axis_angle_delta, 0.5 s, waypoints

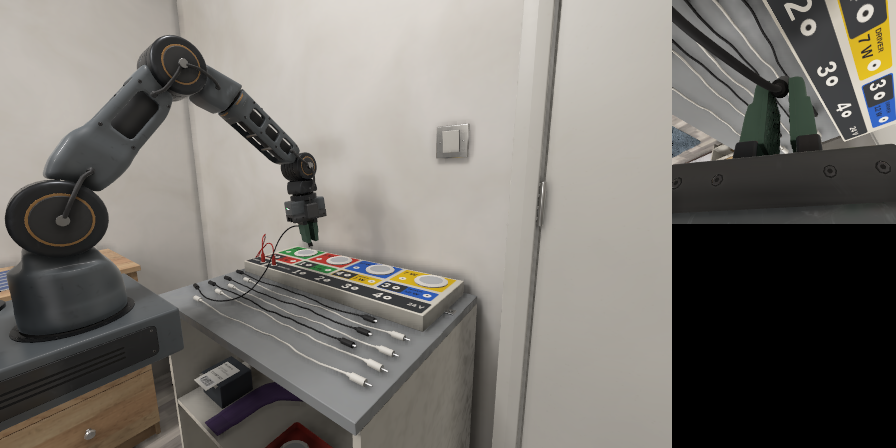R 556 -40 953, 8 -7 -99, 94 -32 10, 12. Base. Camera -15 -639 1140, 74 65 -18, 66 -75 -3

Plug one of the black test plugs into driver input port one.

position: 8.7 9.7 -0.8; rotation: 0.94 -0.23 -0.26 30.2; gripper: 0.0
base: 0.0 0.0 0.0
